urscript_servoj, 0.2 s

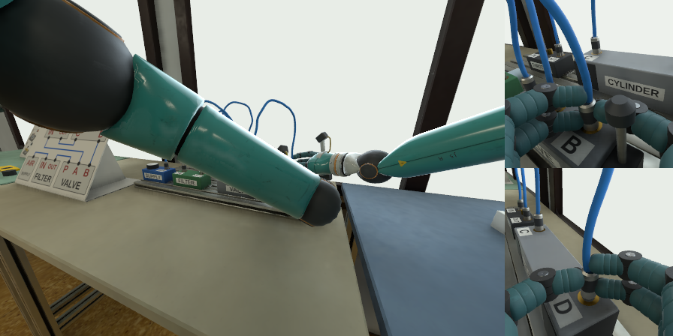R joints 82 47 -93 65 -94 -22 -91, 740 -114 97, 78 61 -15, 62 -77 14, 4, tips 0 -12 128, 12 8 130, -12 11 131. L joints 95 7 -105 62 13 -92 -159, 653 -8 79, 93 35 -13, 32 -93 -20, 5, tips 0 12 129, 12 -9 130, -12 -11 131. Torso joints 460. Base. Camera 197 2 233, 96 2 -28, 2 -100 0
servoj([1.4372, 0.8246, -1.6187, 1.1290, -1.6437, -0.3782, -1.5966]) # right
rq_move(246) # right
set_thumb([0.000, -0.012, 0.128]) # right
set_index([0.012, 0.008, 0.130]) # right
set_middle([-0.012, 0.011, 0.131]) # right
servoj([1.6540, 0.1170, -1.8385, 1.0805, 0.2261, -1.5992, -2.7700]) # left
rq_move(246) # left
set_thumb([0.000, 0.012, 0.129]) # left
set_index([0.012, -0.009, 0.130]) # left
set_middle([-0.012, -0.011, 0.131]) # left
set_torso([0.460])
set_base([0.000, 0.000, 0.0000])

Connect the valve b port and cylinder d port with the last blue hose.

servoj([1.4355, 0.8119, -1.6307, 1.1083, -1.6595, -0.3818, -1.5762]) # right
rq_move(255) # right
set_thumb([0.000, -0.002, 0.123]) # right
set_index([0.012, 0.001, 0.125]) # right
set_middle([-0.012, 0.000, 0.125]) # right
servoj([1.6494, 0.1146, -1.8428, 1.0718, 0.2275, -1.5900, -2.7668]) # left
rq_move(255) # left
set_thumb([0.000, 0.001, 0.123]) # left
set_index([0.012, -0.001, 0.125]) # left
set_middle([-0.012, 0.000, 0.125]) # left
set_torso([0.458])
set_base([0.000, 0.000, 0.0002])
